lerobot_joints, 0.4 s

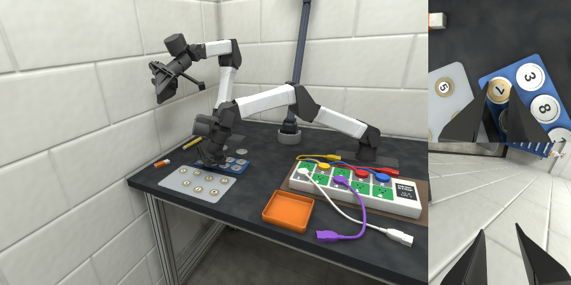R joints -6 -21 112 23 94 61, 450 -312 289, 90 -16 -40, 43 45 79, 44. L joints 54 65 37 58 70 114, 343 -243 29, -7 -47 -88, -84 51 -20, 31. Camera 1014 252 455, -77 -50 -40, -52 85 -7
{"right_j1.pos": -5.9, "right_j2.pos": -20.9, "right_j3.pos": 111.9, "right_j4.pos": 22.7, "right_j5.pos": 93.5, "right_j6.pos": 60.6, "right_grip.pos": 59, "left_j1.pos": 53.5, "left_j2.pos": 64.6, "left_j3.pos": 36.7, "left_j4.pos": 58.1, "left_j5.pos": 70.3, "left_j6.pos": 113.5, "left_grip.pos": 41}

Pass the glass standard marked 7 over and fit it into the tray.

{"right_j1.pos": -5.9, "right_j2.pos": -20.9, "right_j3.pos": 111.9, "right_j4.pos": 22.7, "right_j5.pos": 93.5, "right_j6.pos": 60.6, "right_grip.pos": 58, "left_j1.pos": 53.4, "left_j2.pos": 64.2, "left_j3.pos": 37.5, "left_j4.pos": 56.6, "left_j5.pos": 70.1, "left_j6.pos": 113.6, "left_grip.pos": 55}
